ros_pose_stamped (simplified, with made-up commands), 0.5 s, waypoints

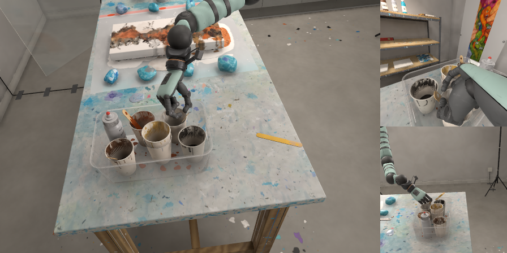R 678 -5 1007, 8 53 -84, 100 -5 6, 6, tips 15 31 109, 22 58 109, 5 45 63, -12 43 56, -28 40 51. Base. Camera 1082 447 1637, -46 -48 -75, -67 74 -6
pose: {position: {x: 0.6777, y: -0.0045, z: 1.0065}, orientation: {x: -0.689, y: -0.668, z: -0.224, w: 0.170}}
gripper: {position: 0.0062}
thumb: {thumb_x: 0.0146, thumb_y: 0.0306, thumb_z: 0.1088}
index: {index_x: 0.0219, index_y: 0.0583, index_z: 0.1091}
middle: {middle_x: 0.0050, middle_y: 0.0455, middle_z: 0.0628}
ring: {ring_x: -0.0118, ring_y: 0.0431, ring_z: 0.0562}
little: {little_x: -0.0277, little_y: 0.0400, little_z: 0.0507}
base: {forward: 0.0000, left: 0.0000, turn_left: 0.000}

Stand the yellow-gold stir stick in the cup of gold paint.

pose: {position: {x: 0.6778, y: -0.0039, z: 1.0071}, orientation: {x: -0.689, y: -0.668, z: -0.224, w: 0.170}}
gripper: {position: 0.0154}
thumb: {thumb_x: 0.0157, thumb_y: 0.0248, thumb_z: 0.1088}
index: {index_x: 0.0229, index_y: 0.0664, index_z: 0.1091}
middle: {middle_x: 0.0050, middle_y: 0.0439, middle_z: 0.0726}
ring: {ring_x: -0.0115, ring_y: 0.0399, ring_z: 0.0652}
little: {little_x: -0.0275, little_y: 0.0381, little_z: 0.0582}
